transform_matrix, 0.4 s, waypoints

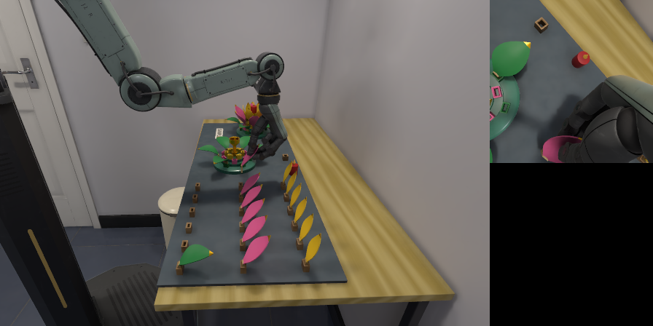R 472 -230 129, -55 24 -80, 69 -42 -59, 0, tips 20 48 149, 31 65 150, 8 64 150, -13 51 68. Base. Camera -52 -815 509, 56 68 -47, 77 -64 0
matrix: 0.480 0.687 -0.545 0.472 0.874 -0.424 0.235 -0.230 -0.070 -0.590 -0.805 0.129; gripper: 0.000; thumb: 0.020 0.048 0.149; index: 0.031 0.065 0.150; middle: 0.008 0.064 0.150; ring: -0.013 0.051 0.068
base: 0.000 0.000 0.000

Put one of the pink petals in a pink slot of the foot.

matrix: 0.138 0.813 -0.565 0.576 0.988 -0.156 0.017 -0.117 -0.074 -0.561 -0.825 0.151; thumb: 0.021 0.055 0.146; index: 0.030 0.062 0.149; middle: 0.008 0.060 0.148; ring: -0.013 0.050 0.068
